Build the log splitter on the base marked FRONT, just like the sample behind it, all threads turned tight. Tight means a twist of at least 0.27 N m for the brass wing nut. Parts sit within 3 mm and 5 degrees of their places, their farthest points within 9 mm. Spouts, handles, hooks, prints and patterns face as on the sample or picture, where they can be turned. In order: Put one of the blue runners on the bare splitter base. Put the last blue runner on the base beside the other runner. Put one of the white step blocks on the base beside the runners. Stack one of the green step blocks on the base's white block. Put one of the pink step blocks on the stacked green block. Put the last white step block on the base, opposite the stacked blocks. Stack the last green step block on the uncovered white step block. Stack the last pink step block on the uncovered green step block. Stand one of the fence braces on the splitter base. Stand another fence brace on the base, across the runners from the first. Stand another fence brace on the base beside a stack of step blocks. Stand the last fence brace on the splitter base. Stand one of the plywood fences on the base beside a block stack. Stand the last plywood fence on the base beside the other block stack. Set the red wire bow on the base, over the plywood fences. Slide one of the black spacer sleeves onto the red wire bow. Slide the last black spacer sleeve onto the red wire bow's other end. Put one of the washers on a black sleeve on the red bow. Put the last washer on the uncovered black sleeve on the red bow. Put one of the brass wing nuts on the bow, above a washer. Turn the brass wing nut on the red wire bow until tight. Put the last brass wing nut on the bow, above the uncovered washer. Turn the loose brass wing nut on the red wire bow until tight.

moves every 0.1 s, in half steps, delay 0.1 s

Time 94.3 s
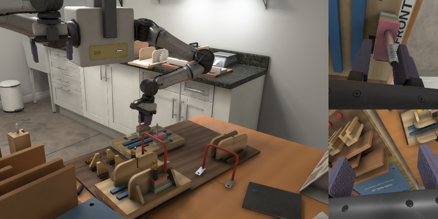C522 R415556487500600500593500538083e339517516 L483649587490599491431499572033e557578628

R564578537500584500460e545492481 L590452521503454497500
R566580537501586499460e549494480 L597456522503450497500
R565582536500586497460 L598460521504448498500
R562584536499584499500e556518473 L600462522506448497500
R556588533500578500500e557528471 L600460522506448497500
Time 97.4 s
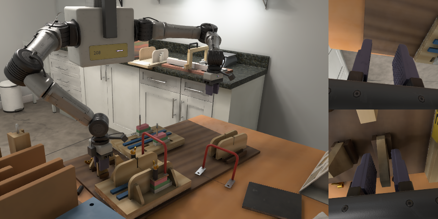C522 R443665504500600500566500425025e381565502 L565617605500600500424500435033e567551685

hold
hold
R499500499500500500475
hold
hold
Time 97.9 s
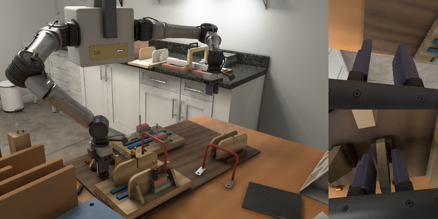C522 R443666503500600500566500425023e381565502 L566617605500600500424500435033e567551685

hold
hold
hold
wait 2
R500482500
R501458501
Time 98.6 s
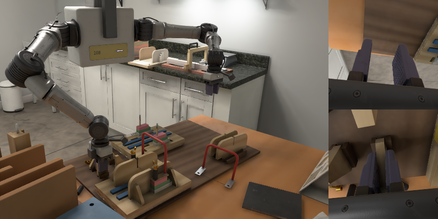C522 R443665503500600500566500425011e381564502 L566617605500600500424500435033e567551685

R501428501e486450492
R504410504500506503500e483440492
R516402515500520503500e488444495
R531406531503536503500e506454497
R548426548504556504500
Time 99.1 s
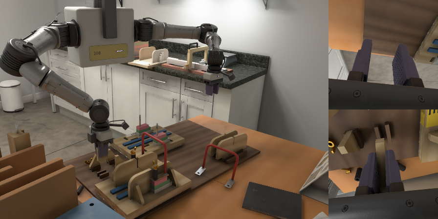C522 R445644506500600500558500418011e378551501 L565617605500600500424500435033e567551685

R561448560504570504500
R569468570504578504500
R570482571504584504500e574506506
R572494573507584504500e577508509
R572500573507584501500
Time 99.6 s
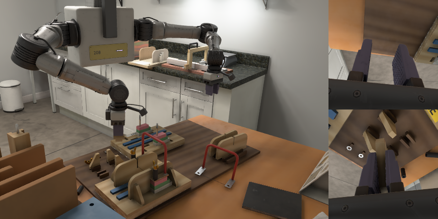C522 R462633523497600505493505400011e395550502 L565617605500600500424500435033e567551685

R570512571507582501500
R567524566507578501500
R557540553506564500500
R542552540503548500500
R525564526501532499500
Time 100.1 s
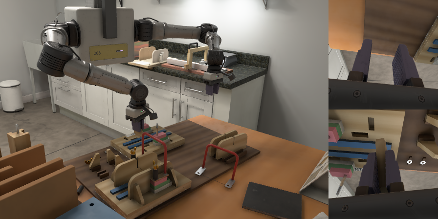C522 R479640539502599512433510426011e411560506 L566617605500600500424500435033e567552685

R515568516501520499500
R506558505
R501542501
R500524500e506508505
hold
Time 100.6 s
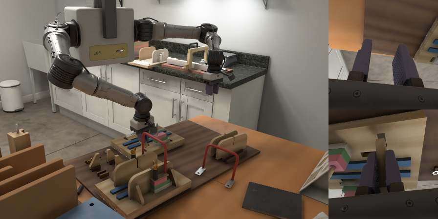C522 R482654543504599512424511435011e414569510 L566617605500600500424500435033e567552685

hold
R500500500500502500500
R500498500 L500500500
R500498500500500500500
R501500499
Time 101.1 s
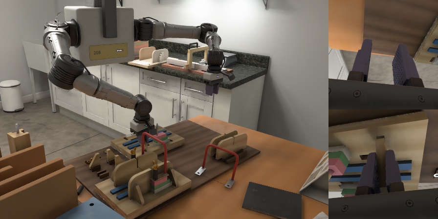C522 R482655542504599512424511436011e414568510 L566617605500600500424500435033e567551685

R501504501
R503508506
R503510506500502500500
R503510503
R503510497
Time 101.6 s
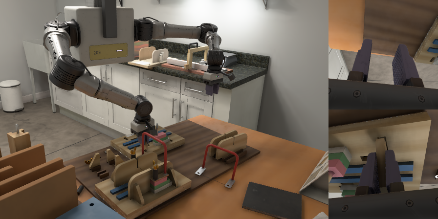C522 R483656543504599512424511436011e415570510 L566617605500600500424500435033e567551685

R501508493
R501508496494500500500
R501508501489500503500
R502508504485500505500
R502506504483500503500
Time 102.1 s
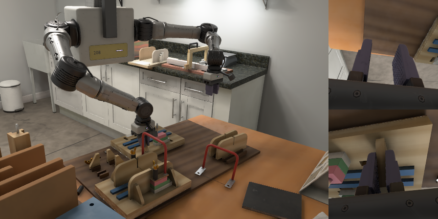C522 R483659543502600507423506436011e418570512 L565617605500600500424500435033e567551685

R500508503489500503500
R499512501494500503500
R499514501
R496512502
R496518502
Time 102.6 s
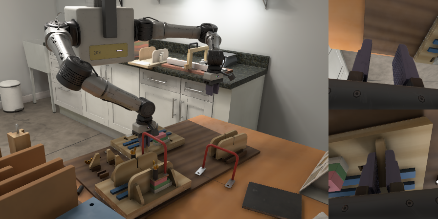C522 R483660544500600500423500436011e421570513 L566617605500600500424500435033e567551685

R494522503
R494526503
R492530503
hold
R500502503
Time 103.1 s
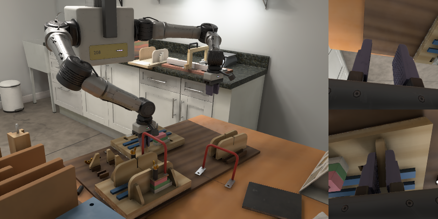C522 R483660544500600500423500436011e420571513 L566617605500600500424500435033e567551685

R499502501
hold
hold
hold
hold
R500502500500500500510
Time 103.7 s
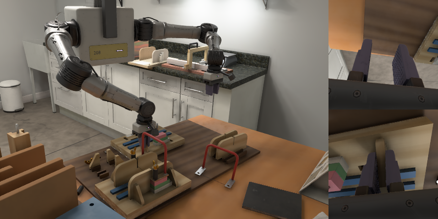C522 R483660544500600500423500436011e420571513 L566617605500600500424500435033e567551685

R500502500500500500507
hold
hold
hold
R500500500
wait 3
R500482500
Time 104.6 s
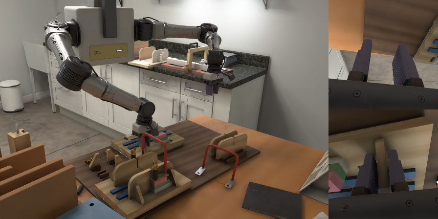C522 R483660544500600500423500436018e420571513 L566617605500600500424500435033e567551685

R500460500500498500500
R497432497500496500500
R490418496500488500507
R471428487500464500500
R451454479500438500500e455448475
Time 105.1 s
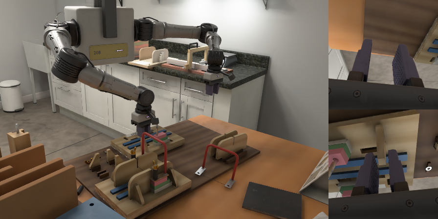C522 R480644542501600499432500426018e416560508 L566617605500600500424500435033e567551685

R440482474500424500500e450464478
R437504474500420500500e451476482
R438518475501418501500
R437522474499418501500
R438522472499418501500
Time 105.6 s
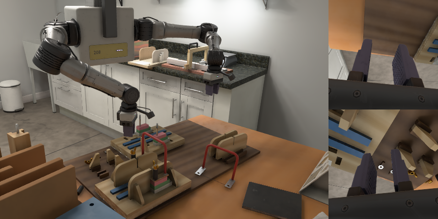C522 R464644535501600500499500400025e403553504 L566617605500600500424500435033e567551685

R438522472500420500500e442508489
R441524475500422500500e437516491
R444528478500428500500e435526494
R461528483499448501500e460524499
R477528489499470501500
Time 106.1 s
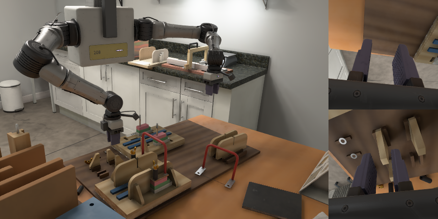C522 R449651529500600500560500420025e388557502 L565617605500600500424500435033e567551685

R493518496500486500500
hold
hold
hold
R501516501
R500534503e500534506
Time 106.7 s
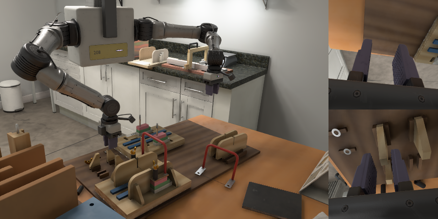C522 R448653529501600500565500424025e388559502 L566617605500600500424500435033e567551685

R500544503500498500500e495550509
R499542501e497544509
R499538499
R501532499
R500520500
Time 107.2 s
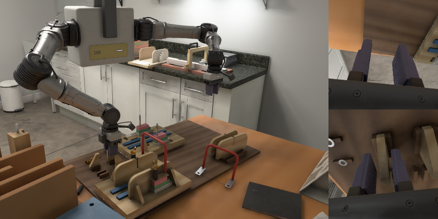C522 R448664529500600500565500424025e388569504 L566617605500600500424500435033e567551685

hold
hold
R500498500500500500475
hold
hold
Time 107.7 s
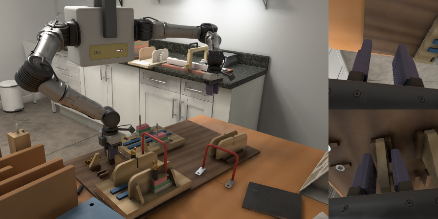C522 R448666529500600500565500424018e388569504 L566617605500600500424500435033e567551685

hold
hold
hold
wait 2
R501480501
R503456506500496500500
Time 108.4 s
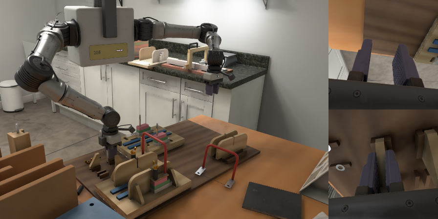C522 R448665529500600500565500424011e388569504 L566617605500600500424500435033e567551685

R506434522497474500500
R510428545496448499500
R516444565494428497500e541458497
R519466573494418497500e560470504
R520484579494414497500
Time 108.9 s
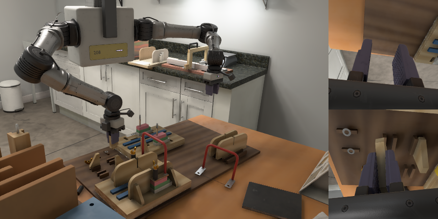C522 R451650540503600497590496457011e395558503 L565617605500600500424500435033e567551685

R521492580496412496500e553510511
R521496580497412494500e550518514
R521496580497412494500e561504516
R521506577498416493500
R519518570500424494500e550528522
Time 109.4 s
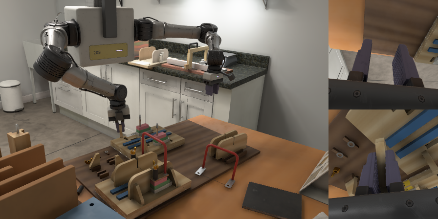C522 R457648561510599498593492536011e411560507 L566617605500600500424500435033e567551685

R512530549500448497500e525540515
R504534525501472499500
R502524507
R501508501500498500500
hold
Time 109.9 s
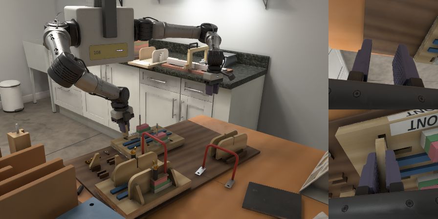C522 R459655570512599502575489565011e415567510 L566617605500600500424500435033e567551685

hold
hold
R500504500
R501508501
R504512501
R503510503
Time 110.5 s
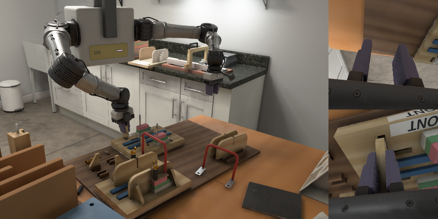C522 R459656570512599502575490565011e416568510 L566617605500600500424500435033e567551685

R497510503
R494508503
R497508500499500504500
R503508500498500511500e513506507
R506508500496500516500e514510508
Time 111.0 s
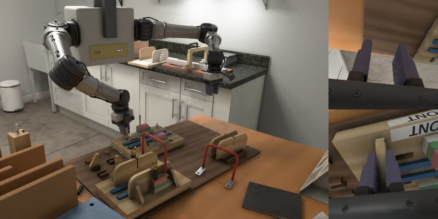C522 R459658570510600502576492565011e417570511 L566617605500600500424500435033e567551685

R506508500498500517500e515514511
R503508500499502513500e512510508
R500510500e504508504
R496512502e500510503
R496512502e497512503
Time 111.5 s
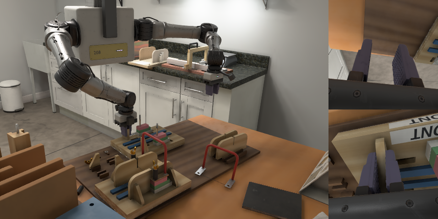C522 R460660571500600500577500564011e419572513 L566617605500600500424500435033e567551685

R493516502
R492520503
R490526505 L499502501
R487530505
hold
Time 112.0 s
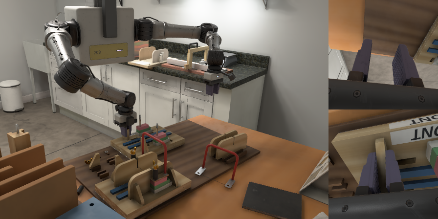C522 R460660571500600500577500564011e419573513 L566617605500600500424500435033e567551685

hold
hold
R494516503500500500500
R500502500500500500510
R501500499500500500507
hold
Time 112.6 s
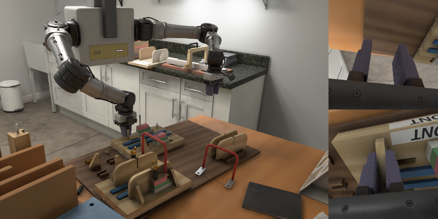C522 R460660571500600500577500564011e419572513 L565618606500600500424500435033e567552685

hold
hold
hold
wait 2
R500482500
R500460500500502500500
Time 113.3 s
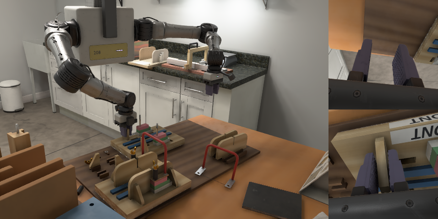C522 R460660570500600500577500564018e419571512 L566617605500600500424500435033e567551685

R500432494500506500500
R500418486500514500507
R498430455500538500500
R499456425500562500500e435466470
R497484407500576500500e424486473
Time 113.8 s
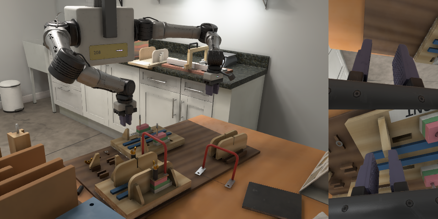C522 R460643564500600500588500548018e410560506 L566617605500600500424500435033e567551685

R497504404500582500500e429500480
R497518404500584500500e434508485
R498520402500582500500
R498522402500582500500
R498522402500582500500
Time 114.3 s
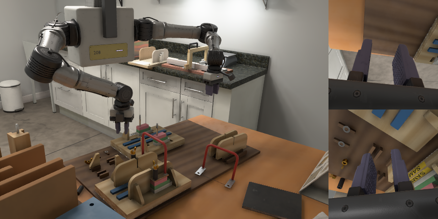C522 R459645538500600500597500474025e393562503 L566617605500600500424500435033e567551685

R498524408500578500500
R497526415499570499500
R498530441499550499500
R499528466499528499500
R501518487500512500500
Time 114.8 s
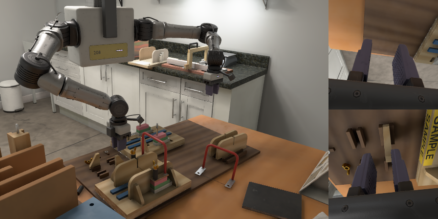C522 R458652517500600500565500424025e387568503 L565617605500600500424500435033e567551685

hold
hold
hold
R500518503500496500500e507502501
R500536503500494500500
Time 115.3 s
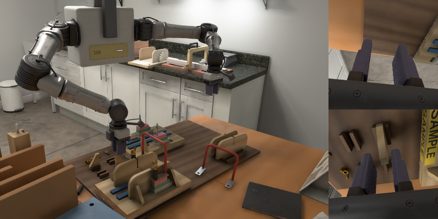C522 R459653517500600500563500422025e388568504 L565617605500600500424500435033e567551685

R500544503500494500500
R500542503500496500500
R501538501
R500532500
R500520500
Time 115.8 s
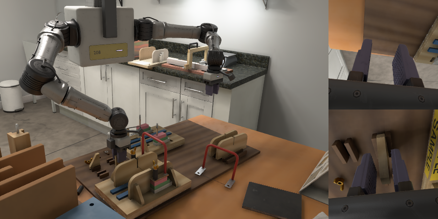C522 R459664517500600501565500424025e391574505 L566617605500600500424500435033e567551685

hold
hold
R500500500499500499475
hold
hold
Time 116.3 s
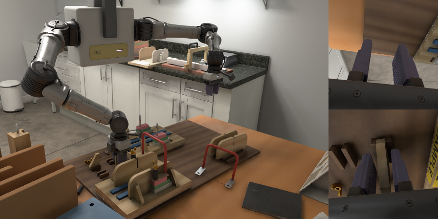C522 R459666517501600500565499424025e391575506 L566617605500600500424500435033e567551685

hold
hold
hold
hold
hold
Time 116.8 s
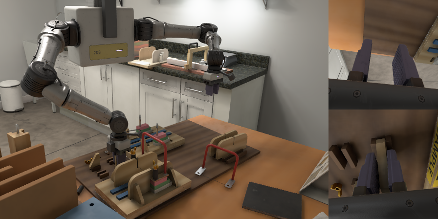C522 R459666517501600500565499424011e391575506 L566617605500600500424500435033e567551685

hold
hold
R500478500
R500452500
R501424501
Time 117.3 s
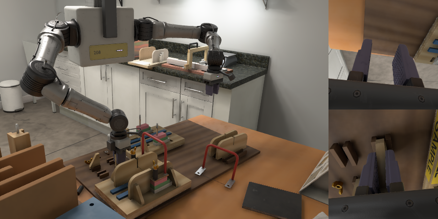C522 R459661517501600500565499424011e390572505 L566617605500600500424500435033e567551685

R506404505501506501500
R519396518499516501500e505444488
R535402533499528501500e524448492
R553418549497540500500
R566436561497552500500
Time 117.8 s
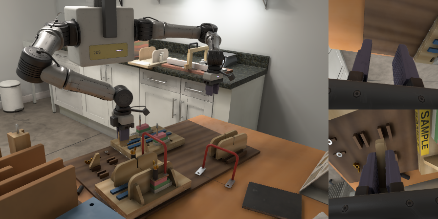C522 R466636524500600498549498413011e393560502 L565618605500600500424500435033e567551685

R575452570496560502500
R579464574496562502500
R580472575496564502500
R579476577496566502500
R579476577496566502500
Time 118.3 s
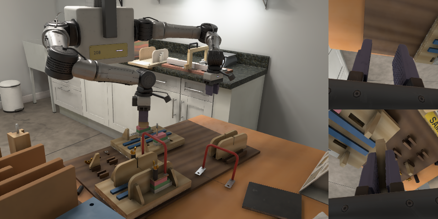C522 R486626543496600495494495400011e417560509 L565617605500600500424500435033e567551685

R579476577496566502500e598498550
R580480575497566503500
R580488575497564503500
R572510570499558504500
R561530560499552504500
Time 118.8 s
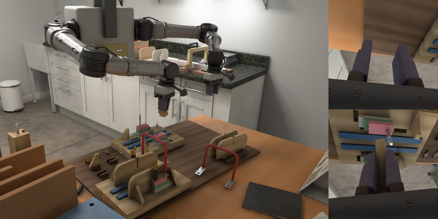C522 R507623563490599496440491420011e442562525 L566617605500600500424500435033e567551685

R544550544499538501500
R528564529500524500500
R513574512500512500500
R504578504
R501578501
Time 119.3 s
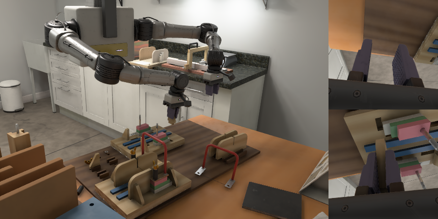C522 R514640570488599498425489434011e449573536 L566617605500600500424500435033e567551685

R501576499
R501564499500500500500
R500548500
R500526500
R499508499
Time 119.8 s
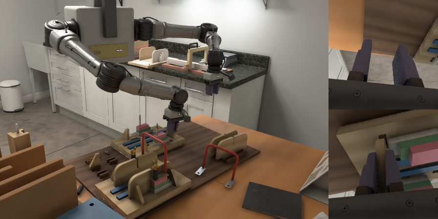C522 R514655570487599498425489434011e449581541 L565617605500600500424500435033e567551685

hold
hold
R500500500
R499504499
R496508499500502500500
R494510497
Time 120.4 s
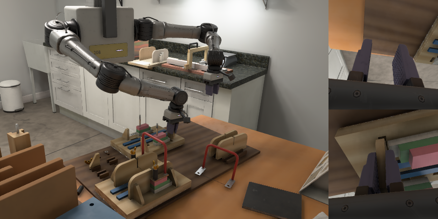C522 R514656570488599498425489435011e449582540 L566617605500600500424500435033e567551685

R497508497
R503508497
R506508497501500499500
R503508500501500493500
R496508499501500487500
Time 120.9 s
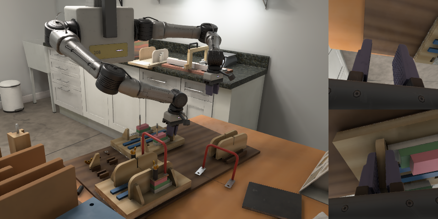C522 R514658569489599499424491435011e448583540 L565617605500600500424500435033e567551685

R496508499501500484500
R494508500502500486500
R494508500502502489500
R496510499
R497512500
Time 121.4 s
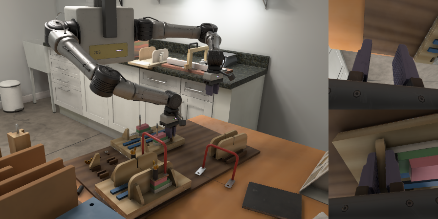C522 R513660569501600501423501436011e443584536 L566617605500600500424500435033e567551685

R496514502
R494518500
R494522500
R493528502
R492530500
hold
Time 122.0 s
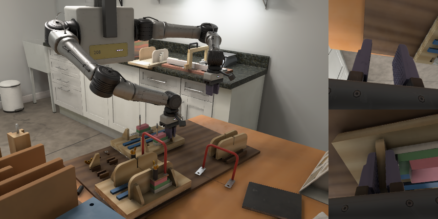C522 R513660569500600500423500436011e444585536 L566617605500600500424500435033e567551685

hold
R496516502
R499502501500500500510
R500500500500500500507
hold
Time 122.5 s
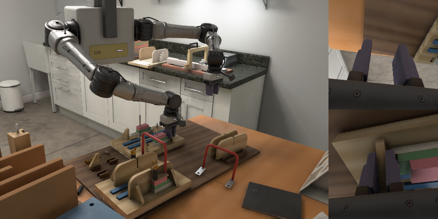C522 R513660569500600500423500436011e444585536 L565618605500600500424500435033e567551685

hold
hold
hold
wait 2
R500478500
R500454500
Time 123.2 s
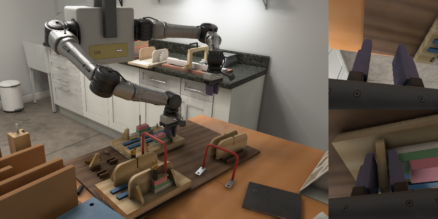C522 R513660569500600500423500436018e444584536 L566617605500600500424500435033e567551685

R501424499
R499404499
R490392493500494500500
R477396484500486500507
R451420468500474500500
